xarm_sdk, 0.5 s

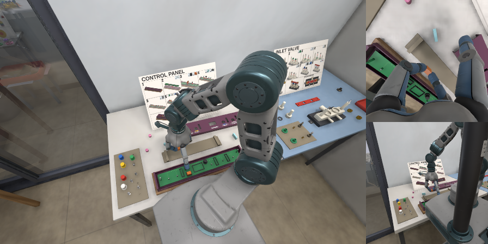R 357 9 80, 1 0 -100, -2 -100 0, 14, tips 0 -15 158, 102 0 154, 0 17 158, -102 0 154. Base. Head -23 52. Camera 9 134 759, 56 -24 -79, -39 -92 0
arm.set_servo_cartesian([357.0, 9.3, 80.4, 179.8, -0.5, -1.3])
arm.set_gripper_position(72)
arm.move_thumb(0.0, -15.4, 157.6)
arm.move_index(102.5, 0.0, 153.8)
arm.move_middle(0.0, 17.2, 157.5)
arm.move_ring(-102.4, 0.0, 153.8)
base.move(0.0, 0.0, 0.0)
head.move(-22.7, 52.4)

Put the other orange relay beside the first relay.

arm.set_servo_cartesian([347.8, 0.1, 69.9, 179.6, -0.1, -1.3])
arm.set_gripper_position(0)
arm.move_thumb(0.0, -10.3, 155.3)
arm.move_index(102.4, 0.0, 153.8)
arm.move_middle(0.0, 8.3, 153.6)
arm.move_ring(-102.3, 0.0, 153.9)
base.move(0.1, 0.0, 0.0)
head.move(-22.6, 52.4)
